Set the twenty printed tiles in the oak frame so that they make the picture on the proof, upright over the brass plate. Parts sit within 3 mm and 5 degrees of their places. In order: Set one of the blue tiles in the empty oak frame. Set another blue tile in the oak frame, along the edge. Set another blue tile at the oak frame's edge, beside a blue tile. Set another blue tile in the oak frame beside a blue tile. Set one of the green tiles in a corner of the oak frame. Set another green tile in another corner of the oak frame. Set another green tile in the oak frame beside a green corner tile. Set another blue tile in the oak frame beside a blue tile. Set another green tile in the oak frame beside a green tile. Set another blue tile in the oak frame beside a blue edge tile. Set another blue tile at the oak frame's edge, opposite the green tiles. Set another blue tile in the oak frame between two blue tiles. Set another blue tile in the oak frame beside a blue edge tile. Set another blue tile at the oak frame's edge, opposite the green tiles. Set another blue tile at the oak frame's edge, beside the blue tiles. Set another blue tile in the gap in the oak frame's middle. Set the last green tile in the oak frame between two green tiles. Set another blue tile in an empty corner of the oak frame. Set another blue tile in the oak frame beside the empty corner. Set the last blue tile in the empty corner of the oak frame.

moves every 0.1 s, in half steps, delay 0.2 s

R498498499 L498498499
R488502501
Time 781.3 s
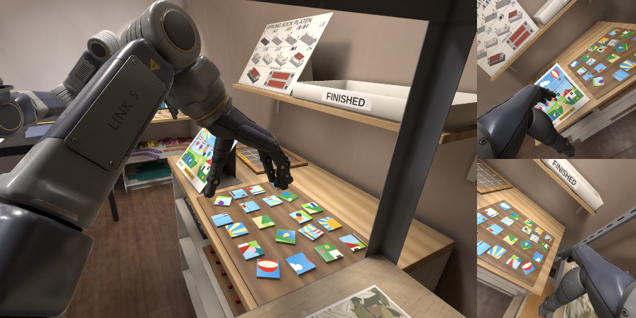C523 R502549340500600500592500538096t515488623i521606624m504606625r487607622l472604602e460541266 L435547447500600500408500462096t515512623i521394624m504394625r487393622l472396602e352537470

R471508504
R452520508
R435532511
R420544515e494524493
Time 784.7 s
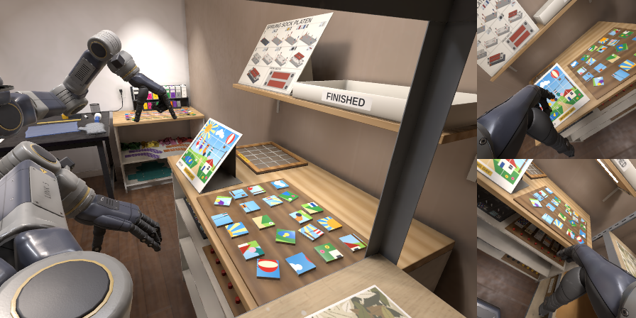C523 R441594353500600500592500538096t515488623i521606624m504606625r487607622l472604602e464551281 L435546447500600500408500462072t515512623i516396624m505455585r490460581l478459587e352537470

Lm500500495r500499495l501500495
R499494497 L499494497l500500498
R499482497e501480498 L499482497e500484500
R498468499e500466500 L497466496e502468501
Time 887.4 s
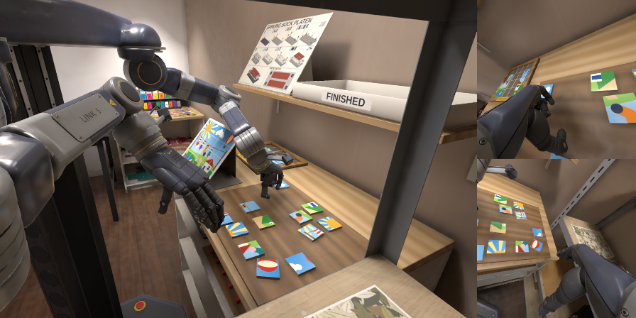C523 R476571350500600500596500473096t515488623i521606624m504606625r487607622l472604602e450527279 L529606424505600497438501421036t515488612i515418613m506457574r490460566l479461560e489539479

L464500406503550503500e528496446
L472500430504540501500e522494457
L479500454502530501500e515492471
L487500472501520503500e508494484
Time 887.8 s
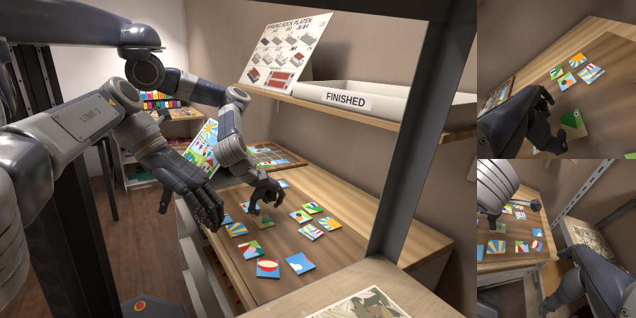C523 R476571350500600500596500473096t515488623i521606624m504606625r487607622l472604602e450527279 L521606401501600499412500452036t515488612i515418613m506457574r490460566l479461560e497538466

L494502487
L497504497
L497504501498500499500
L499502502
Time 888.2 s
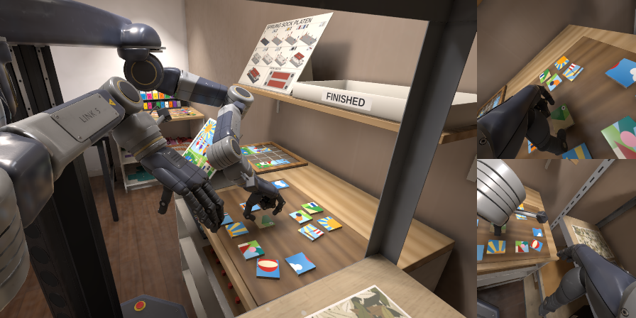C523 R476571350500600500596500473096t515488623i521606624m504606625r487607622l472604602e450527279 L519607396499600500407500463036t515488612i515418613m506457574r490460566l479461560e499537461

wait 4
L499500502
hold
hold
hold
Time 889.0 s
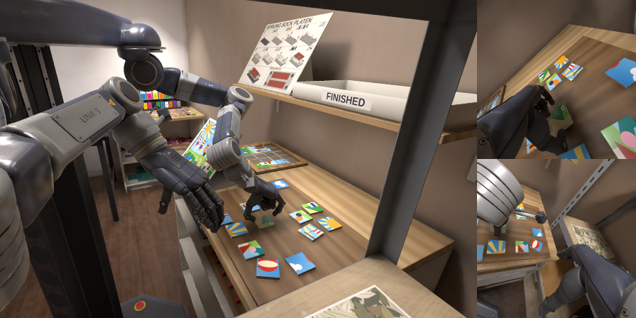C523 R476571350500600500596500473096t515488623i521606624m504606625r487607622l472604602e450527279 L519607396500600500407500463036t515488612i515418613m506457574r490460566l479461560e499538462

L497508501
L497516501
L497518501
L498516499
L498512499
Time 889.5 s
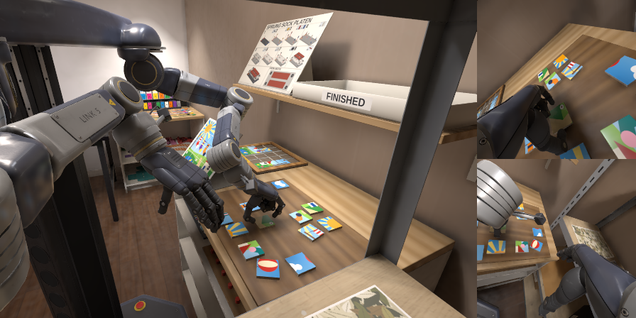C523 R476571350500600500596500473096t515488623i521606624m504606625r487607622l472604602e450527279 L519609396500600500407500463036t515488612i515418613m506457574r490460566l479461560e499539462

L498508499
hold
hold
hold
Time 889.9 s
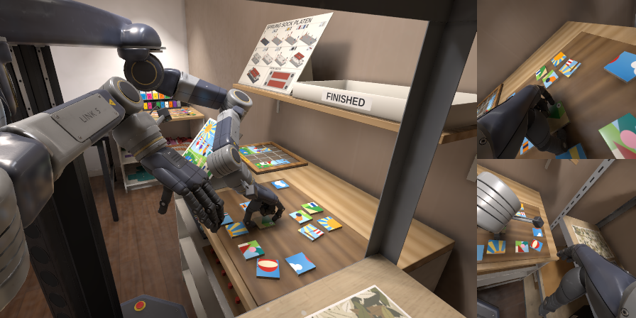C523 R476571350500600500596500473096t515488623i521606624m504606625r487607622l472604602e450527279 L519612396500600500407500463036t515488612i515418613m506457574r490460566l479461560e498540461

hold
hold
Lt500501500i501500500
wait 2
Lt500500499i500501499
Lt501495495i501505495
hold
Lt501496496i501504496
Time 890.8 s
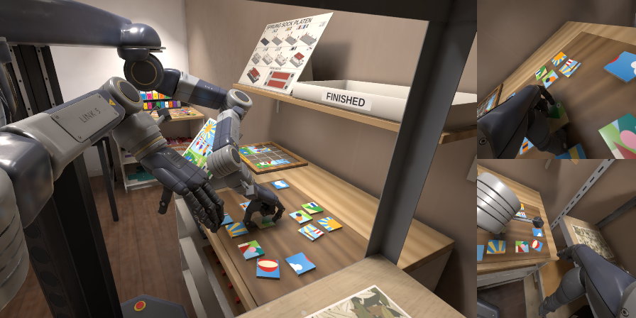C523 R476571350500600500596500473096t515488623i521606624m504606625r487607622l472604602e450527279 L519612396500600500407500463035t515488611i516419612m506457574r490460566l479461560e498540461

Lt499500500i500499500
Lt500498501i500501501m500500499r500500499l500500499
Lt500497501i500503501m500500497r500500497l500500497
L497496501t500497499i500503499
L497492501t500497499i500503499m500500497r500500497l501500497
L499484502m500500497r500500497l501499497
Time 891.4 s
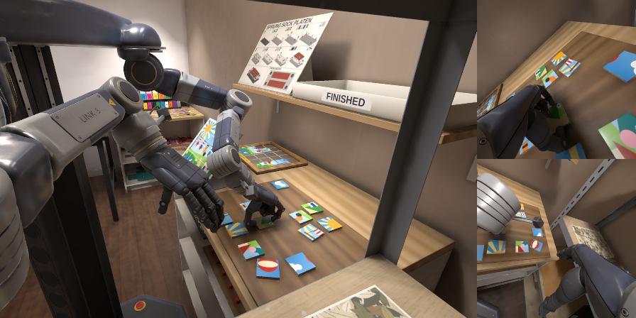C523 R476571350500600500596500473096t515488623i521606624m504606625r487607622l472604602e450527279 L519612396500600500407500463029t516483608i516423609m506457573r490460565l479461559e498540461

L500472500t501495498i501505498m500500497r500500497
L500472511500494500500m500500497r500500497l500500498e504484506
L503482527500486500500m500500497r500499497l500500498
L508490548500476500500t499496499m500500497l500499498
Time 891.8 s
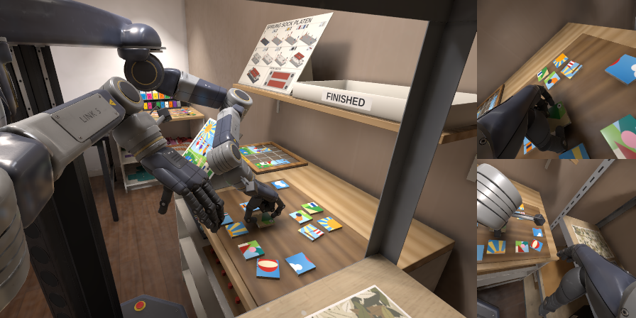C523 R476571350500600500596500473096t515488623i521606624m504606625r487607622l472604602e450527279 L519609396500600500407500463028t516483607i516423608m506457569r490460561l479460555e498539462

L512494571500466500500
L516496591500458500500e474500552
L518496607500454500500m500499499r499499499e470494559
L518496613503452499500e463498561
